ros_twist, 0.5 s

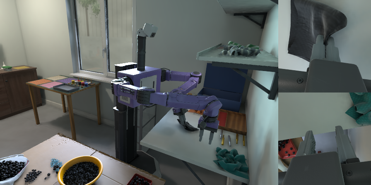R 644 -138 111, 0 0 -100, 98 20 0, 39. L 416 60 48, 35 5 -94, -35 -92 -18, 6. Base. Camera 887 -968 651, -62 71 -33, 75 67 2

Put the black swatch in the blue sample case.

right_twist: {linear: {x: 0.000, y: 0.000, z: 0.000}, angular: {x: 0.00, y: 0.00, z: 0.00}}
right_gripper: {position: 0.039}
left_twist: {linear: {x: 0.020, y: 0.090, z: 0.099}, angular: {x: 0.00, y: 0.00, z: 0.11}}
left_gripper: {position: 0.004}
cmd_vel: {linear: {x: 0.000, y: 0.000}, angular: {z: 0.000}}
